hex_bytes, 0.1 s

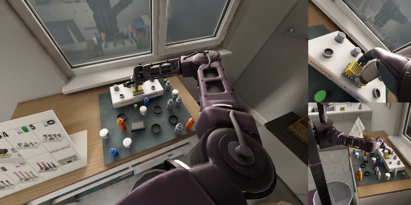R -115 484 485, -3 100 1, -41 -2 91, 31, tips 14 16 105, 18 60 105, 3 59 105, -11 59 102, -23 56 92. Base. Head -37 51. Camera 596, 0 79 61, 100 0 0

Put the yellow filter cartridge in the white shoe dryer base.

8047FD80F80E80C7F1CB6800800800800800800800800800800800800800800800800800800800800
